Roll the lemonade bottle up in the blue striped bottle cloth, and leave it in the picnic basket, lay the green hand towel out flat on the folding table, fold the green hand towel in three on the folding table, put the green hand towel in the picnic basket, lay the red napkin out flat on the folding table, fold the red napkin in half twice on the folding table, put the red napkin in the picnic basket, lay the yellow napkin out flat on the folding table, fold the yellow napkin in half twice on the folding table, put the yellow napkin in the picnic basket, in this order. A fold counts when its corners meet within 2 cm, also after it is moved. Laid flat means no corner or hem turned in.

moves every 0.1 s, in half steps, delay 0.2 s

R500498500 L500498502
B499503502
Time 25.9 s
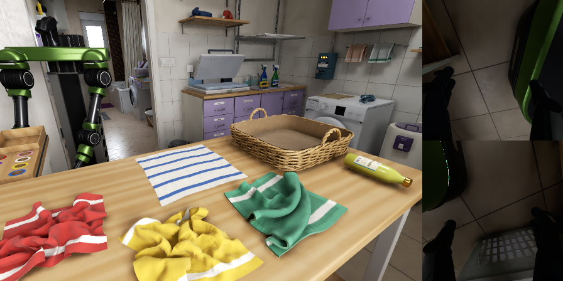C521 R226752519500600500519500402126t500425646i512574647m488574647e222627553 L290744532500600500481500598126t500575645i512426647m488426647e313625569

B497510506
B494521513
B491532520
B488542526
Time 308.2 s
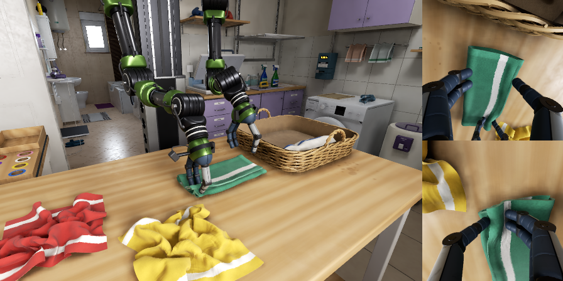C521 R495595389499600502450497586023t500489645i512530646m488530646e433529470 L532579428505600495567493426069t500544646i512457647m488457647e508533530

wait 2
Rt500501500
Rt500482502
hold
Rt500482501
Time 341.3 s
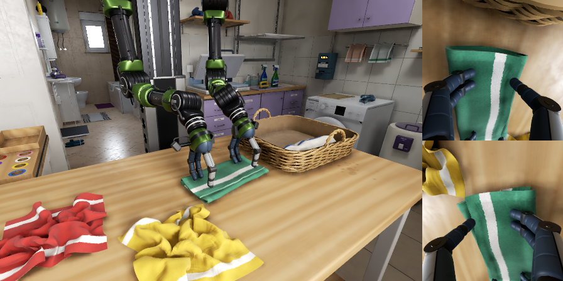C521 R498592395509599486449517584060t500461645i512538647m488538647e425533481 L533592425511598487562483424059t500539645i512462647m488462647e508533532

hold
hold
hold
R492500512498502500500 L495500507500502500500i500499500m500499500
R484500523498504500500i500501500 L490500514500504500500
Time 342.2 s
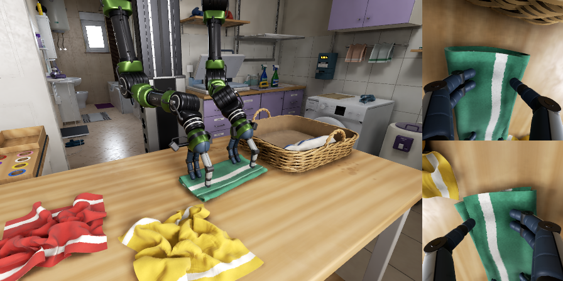C521 R496593398509598485451517585060t500461645i512537647m488538647e423534483 L532593426511599486560483422059t500539645i512462647m488463647e508534533

R473500535500506500500 L483500521498508500500
R473500535500506500500i500501499 L483500521498508500500m500498500
R474500537500506500500 L484500523500508500500
R475498535500506500500 L483498521500506500500
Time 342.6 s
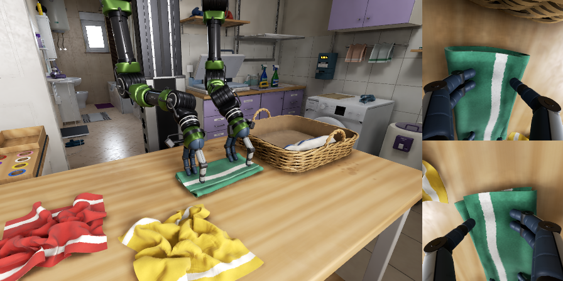C521 R492593403508598485454517587060t500461645i512538647m488538647e419535488 L529593430510598486557483420059t500539645i512462647m488462647e507534537

R480500528i500502500 L488498516i500498500
Rm500501500
R495500507500502500500 L497500505500502500500
Ri500501501 Li500499500
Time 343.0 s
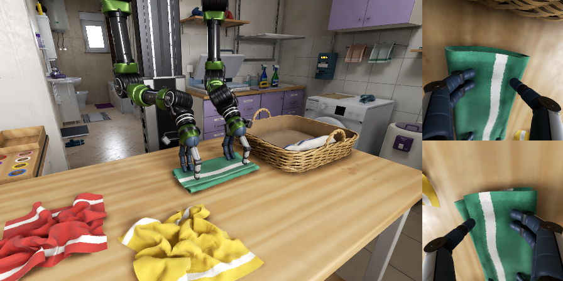C521 R488593408508599485456517588060t500461645i512538646m488538647e415536493 L527593432510598485554483418060t500539646i512462647m488462646e507535541

hold
hold
R498492502m500501500 L500494502
R498488502 L500490502m500500501
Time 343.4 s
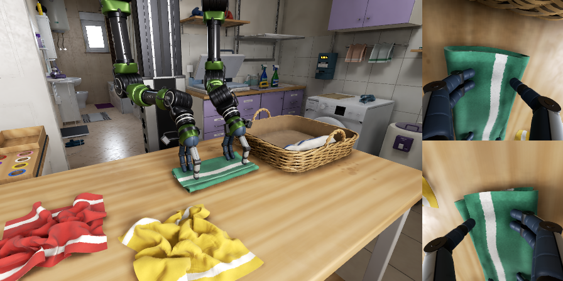C521 R488593408508599485457517589060t500461645i512539647m488538647e414536493 L527593433509599486554483417060t500539645i512461647m488461646e507535541

R498484502 L500484502
R500482502i500499500 L500482502i500501500
R498482502504498501500i500499500 L500480498503496504500m500501500
R496482501509496505500m500499500 L499478496507490505500
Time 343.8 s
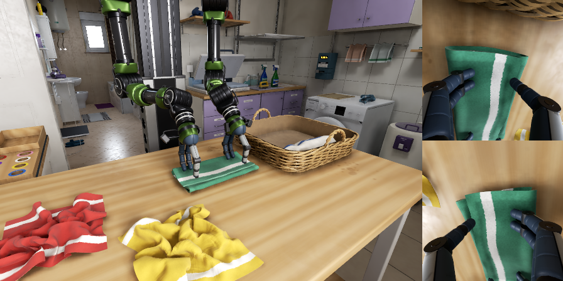C521 R488591408508599485457517588061t500461645i512539647m488538647e414536493 L527592433509599486554483417061t500539645i512461647m488461647e507535541

R490482502513494508500 L498476486512486510500
R486484502518492509500 L498474478516482512500
R478486504520490511500 L497474468518480513500
R474486504520490511500 L496472464518480513500
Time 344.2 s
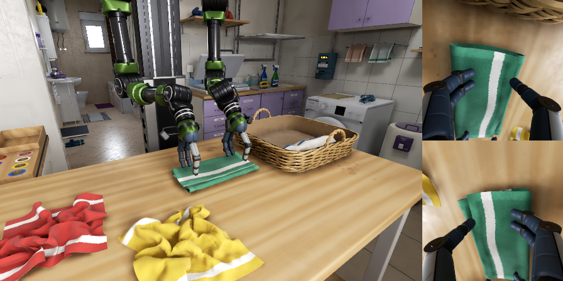C521 R487589409505599489455512588060t500461645i512538647m488538647e415535492 L527589432507599490558488420060t500539645i512462647m488462647e507535539

R478488504 L497478472514486510500
hold
hold
R499498504
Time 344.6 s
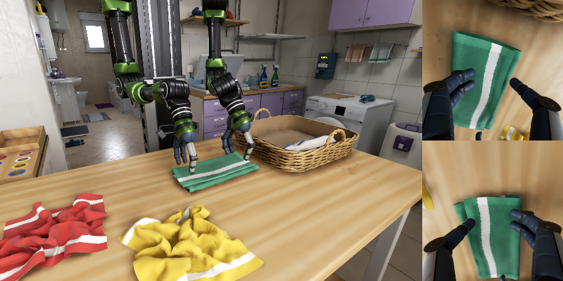C521 R483587409501600499450501587060t500461645i512538647m488538647e417535490 L527585426501600499566499425060t500539645i512462647m488462647e508532527

hold
hold
hold
hold
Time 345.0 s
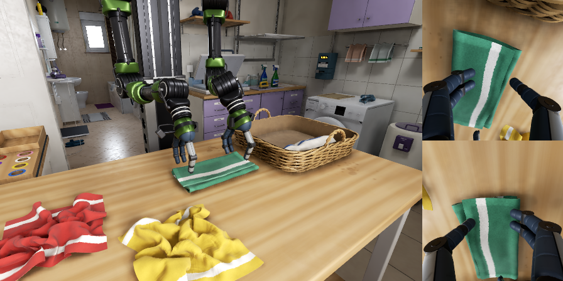C521 R483587409500600500450500587060t500461645i512538647m488538647e417535490 L527584426500600500567500425060t500539645i512462647m488462647e508532526

R498496502e503512495 Le500510498
R498496502e503522495 Le501522496
Re505534495 Le501532496
Re505540493 L498496502e501540494
Re507546493 Le501544492
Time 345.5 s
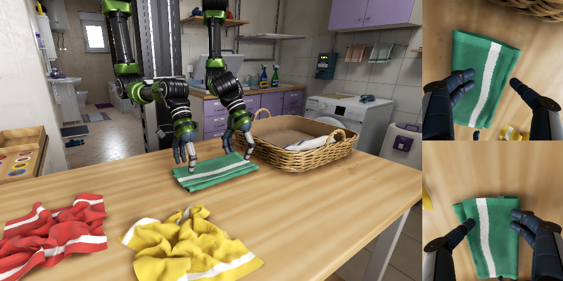C521 R483587409500600500450500586060t500461645i512538647m488538647e417536490 L527585426500600500567500425060t500539645i512462647m488462647e508533526

Re509550490 Le501550492
Re509552490 L500498502500498500500e500550490
R500498502e510552488 Le502550488
Re510548488 Le502546488
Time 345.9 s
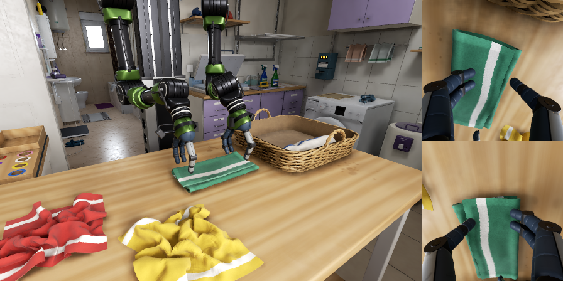C521 R483587409500600500450500586060t500461645i512538647m488538647e417543489 L526584426500600500567500425060t500539645i512462647m488462647e508540525

Re510544488 Le502542488
R500500502e509536490 Le500534490
Re507526491 L498500502
hold
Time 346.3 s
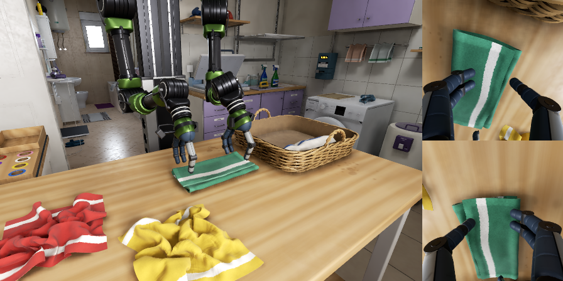C521 R483587409500600500450500587060t500461645i512538647m488538647e418551488 L527584426500600500567500426060t500539645i512462647m488462647e508547524

hold
hold
hold
Rt500494500i500490500m500488500
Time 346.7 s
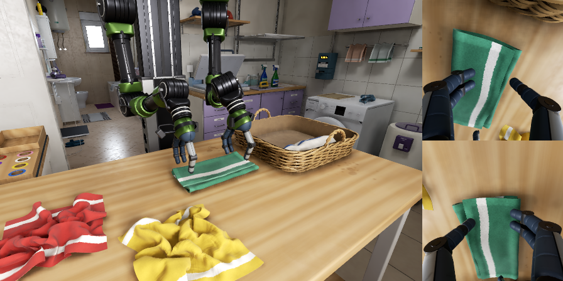C521 R483587409500600500450500587060t500461645i512538647m488538647e419555487 L526584426500600500567500426060t500539645i512462647m488462647e508550523

Ri500487502m500488502 L500500502
Ri500488501m500488501
Ri500487500m500487500
Ri500485499m500486499
Ri500486499m500487499
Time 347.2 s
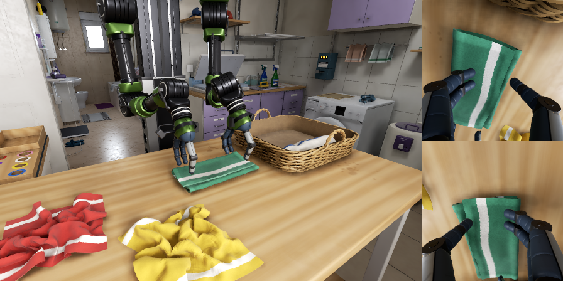C521 R483587409500600500450500587054t500455645i512527648m488526648e419555487 L527584426500600500567500426060t500539645i512462647m488462647e508550523

hold
hold
hold
hold
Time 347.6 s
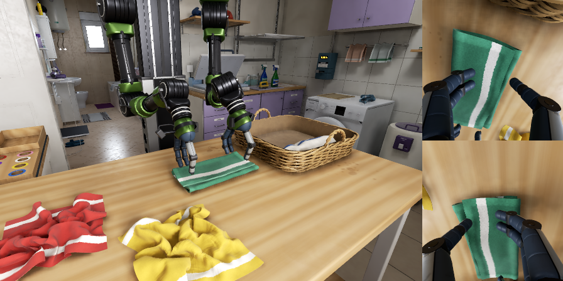C521 R483587409500600500450500587040t500455645i512512647m488513647e419555487 L527584426500600500567500426060t500539645i512462647m488462647e508550523

R497500505 L494498491501488506500t500492500i500508500m500509499
R495500505 L489496480502476514500t500488500i500512500m500512499
R493502505 L485494470503464518500t500488500i500512500m500512500
R493502505 L482494466502460522500t500488500i500512500m500512500
R493502507 L480494467502458522500t500488500i500512500m500512500
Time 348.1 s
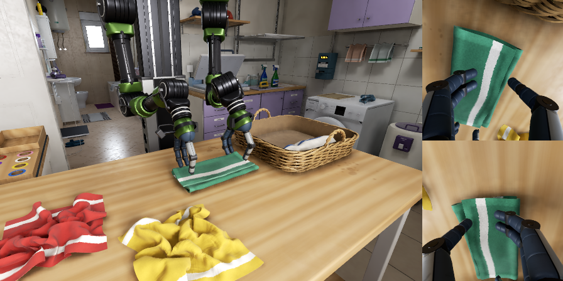C521 R483587410500600500450500587039t500455645i512511647m488512647e419555488 L526585425498600500571502429048t500533646i512468647m488468647e508550521

R493502507 L480494467502458522500t500497499i500502499m500502499
R495502507 L478496467504458522500t500487495i500510497m500509497
R495502507 L479496469504458522500t500497500i500503500m500502500
R495502505 L475498470504458522500t500488497i500509498m500509498
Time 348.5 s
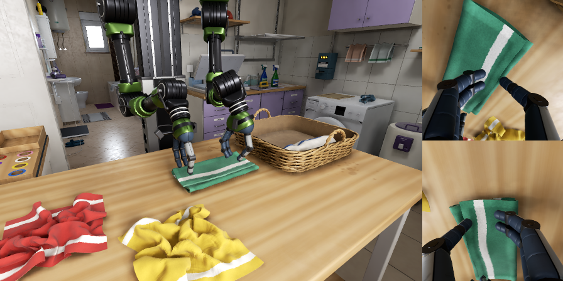C521 R482587410500600500450500587039t500455645i512511647m488512647e418555489 L523584419486599500584512447023t500520646i512480647m488480646e509547513

R495502505 L475498470504458522500t500483492i500514495m500514495
L473498470504460522500t500501501i500500501m500499501
R497502505 L471500470506462523500t500496499i500505499m500504499
R497502505 L468500469508462525500t500512506i500493504m500494504
